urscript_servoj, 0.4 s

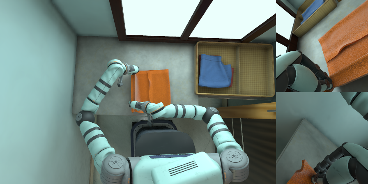R joints 46 12 -65 105 44 -70 40, 335 159 824, 7 18 -98, 38 91 19, 0, tips 12 30 105, 18 43 106, 4 44 106. L joints 48 41 -38 85 99 -81 -17, 525 152 824, -1 7 -100, -27 96 7, 0, tips 14 -32 105, 18 -37 104, 4 -41 105. Torso joints 242. Base. Camera 280 139 1989, 11 -1 -99, -5 -100 0
servoj([0.7957, 0.2054, -1.1306, 1.8413, 0.7682, -1.2131, 0.6946]) # right
rq_move(254) # right
set_thumb([0.012, 0.030, 0.105]) # right
set_index([0.018, 0.043, 0.106]) # right
set_middle([0.004, 0.044, 0.106]) # right
servoj([0.8316, 0.7148, -0.6584, 1.4792, 1.7298, -1.4197, -0.2897]) # left
rq_move(255) # left
set_thumb([0.014, -0.032, 0.105]) # left
set_index([0.018, -0.037, 0.104]) # left
set_middle([0.004, -0.041, 0.105]) # left
set_torso([0.242])
set_base([0.000, 0.000, 0.0000])

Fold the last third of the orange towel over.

servoj([0.7894, 0.2382, -1.1226, 1.8891, 0.7760, -1.2104, 0.6890]) # right
rq_move(255) # right
set_thumb([0.017, 0.066, 0.085]) # right
set_index([0.015, 0.018, 0.092]) # right
set_middle([0.004, 0.030, 0.098]) # right
servoj([0.8477, 0.7109, -0.6667, 1.4951, 1.7273, -1.4264, -0.2558]) # left
set_thumb([0.017, -0.068, 0.085]) # left
set_index([0.015, -0.019, 0.093]) # left
set_middle([0.004, -0.029, 0.098]) # left
set_base([0.000, 0.000, -0.0004])
